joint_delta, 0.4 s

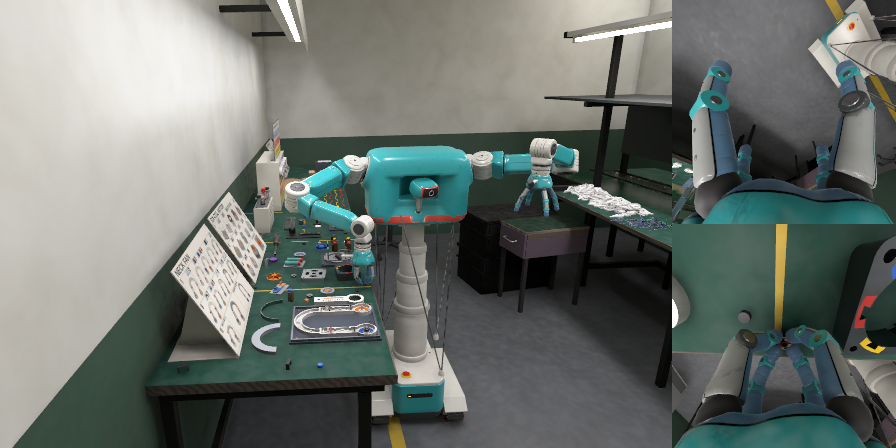R joints 60 61 -74 110 -105 76 103, 410 -268 817, -1 0 -100, -75 66 1, 11, tips 0 -12 123, 12 0 123, 0 13 123, -12 0 122. L joints 64 81 -39 114 -78 106 -40, 394 359 1071, 0 0 -100, 0 -100 0, 126, tips 0 73 123, 73 0 123, 0 -73 123, -73 0 123. Torso joints 440. Base. Camera 1940 -413 1516, -95 3 -30, 4 100 -2

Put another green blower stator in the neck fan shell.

R561532544509582561457489t500516491i478500486m500476485r521500486 L500499500499500500500500t500500500 B500500500
